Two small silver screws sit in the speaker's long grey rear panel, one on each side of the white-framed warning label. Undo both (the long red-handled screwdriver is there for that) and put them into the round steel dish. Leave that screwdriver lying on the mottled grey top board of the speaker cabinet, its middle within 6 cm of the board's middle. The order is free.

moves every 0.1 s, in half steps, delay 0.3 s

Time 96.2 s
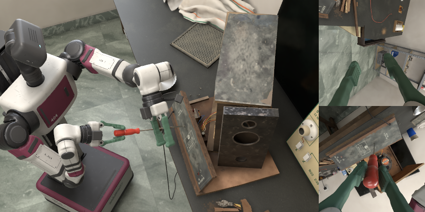C554 R442791434587542526503443582021e388826408 L484750395523565427550428452048e457758474

R517506505413460467500
R517506505413460469500
R519506505411460470500
R519506503411458470500
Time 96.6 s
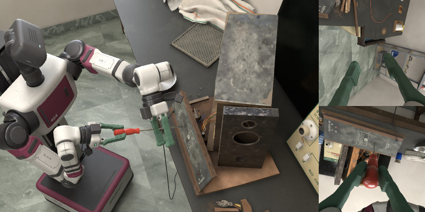C554 R442791434588538527468508594021e386828408 L484750395523565427549428452048e457758474

R519506503413458469500
R519506503413460469500
R519506503413460467500
R517506503411460468500 L509504502
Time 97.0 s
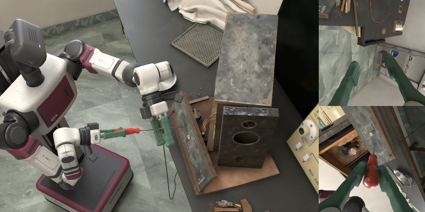C554 R442791434588535531453570554021e384829407 L484750396523565427549428452048e457758474

R517506505413462467500
R517506503413460467500
R519504503411460468500
R519504503413460467500
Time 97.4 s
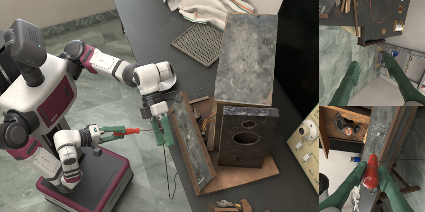C554 R442791434587536535468593484021e383829403 L484750395523565427549428452048e457758474

R517506503413460467500
R517506505413460467500
R517506505419462470500
R517506503450476481500
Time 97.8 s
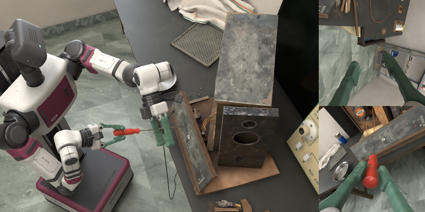C554 R442791434585539537503565424021e385827401 L484750395523565427549428452048e457758474

R517506503482492493500
hold
hold
R500496500 L510504500500500500503
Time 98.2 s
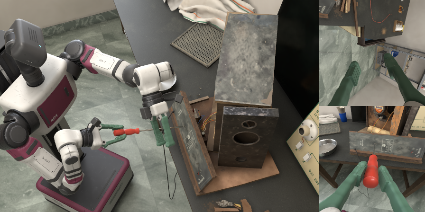C554 R442791434583541537530521407021e386826400 L484750395523565427549428452048e457758474

R484486491500502500500 L510506498500500500503
R480468467508508501500 L503504495500498500503
R483452442517516503500 L494500491502498498503
R490440427523524506500 L489498486501500496503
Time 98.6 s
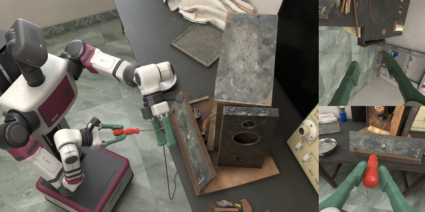C554 R442790434584541536530521407021e386825398 L485750396523565427550428452048e456757474

R499432419530530507500 L494500487
R505430420532534506500 L500500490500498498500
R507430419534536508500 L501498492501496496500
R515434418536538508500 L499498492
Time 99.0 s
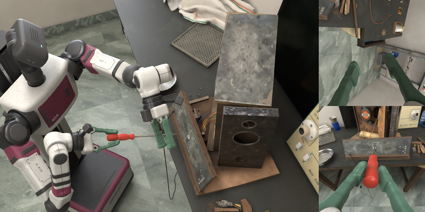C554 R439779421587540530515535408021e383809374 L485751393525564428549427452051e456757473

R529440417536540508500 L496500491501498496500
R551452421540542509500 L498500490501498496500
R567462424544544508500 L501500492499498496500
R579472434550544509500 L501500494500498498500
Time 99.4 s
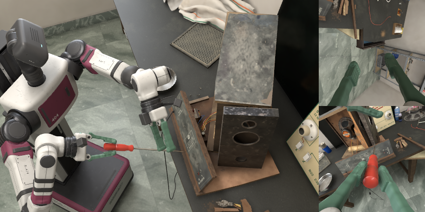C554 R441764402590540515488559420021e374787358 L484750391528564429548426452051e454756471

R587478445554544508500 L499500494502498498500
R594482456558546507500 L499498494
R593482464560546505500 L497498494500500498500
R581486477553540502500 L497500496500500498500
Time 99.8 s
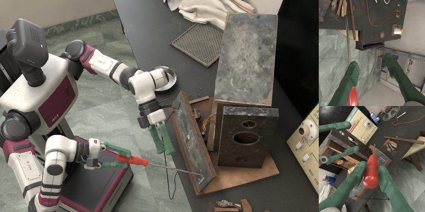C554 R457756386590545502461580455021e382781360 L484750389530564429547425453051e453756470

R561490489541532503500 L499500496
R532492496522518500500
R508498501506506499500 L498498500500500498500
hold
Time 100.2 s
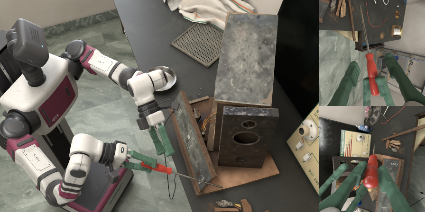C554 R476753379586550494450587506021e396776369 L484750388531564430546425452051e452756469

L498500500
R500500502
hold
L503506493500498500493
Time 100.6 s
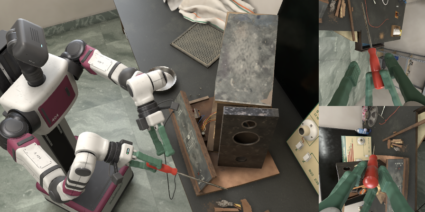C554 R478752378586550492451586514021e399774371 L484750388532563430545424452051e452756469

L506516479
L510524468500500502500
L514528465
L512528467
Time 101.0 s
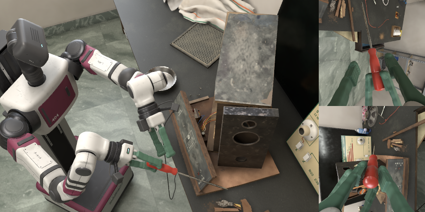C554 R478752379586550492451586514021e399774371 L484751386533563430546424453051e452756468

L513526471
L510518478
hold
hold
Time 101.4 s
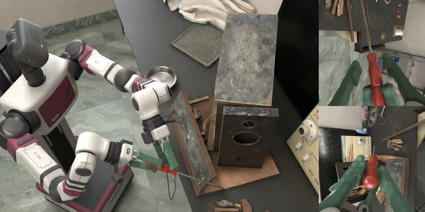C554 R478752378586550492451586514021e399774371 L487758379532564430546425452044e449753465

hold
L500500502500500500460
L500500500500500500460
L500500500500500498460
hold
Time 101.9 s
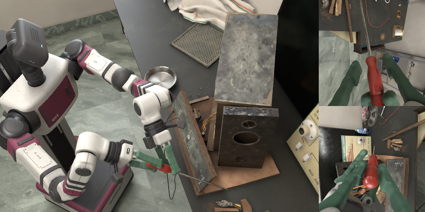C554 R478752378586550492451586513021e399774371 L488760377532564430546425453044e447750464

L500500500500500500460
L500498500500500500465
hold
hold
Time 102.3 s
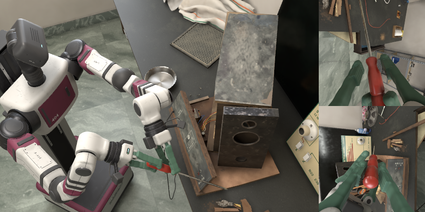C554 R478752378586550492451586513021e399774371 L488760377532564430546425453031e447751464

hold
hold
hold
hold
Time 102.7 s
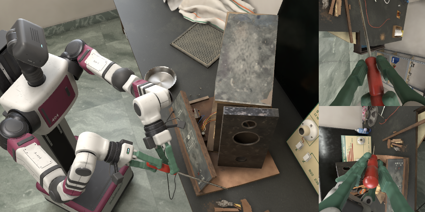C554 R478752379586550493451586514021e399774371 L488760377532564430546425453019e447750464

hold
hold
R500500500500500500517
hold
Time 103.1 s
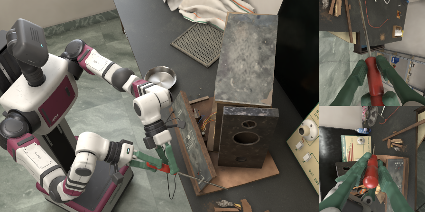C554 R478752379586550493451586514021e399774371 L488760377532564430546425453019e447750464

hold
hold
hold
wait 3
R486492503
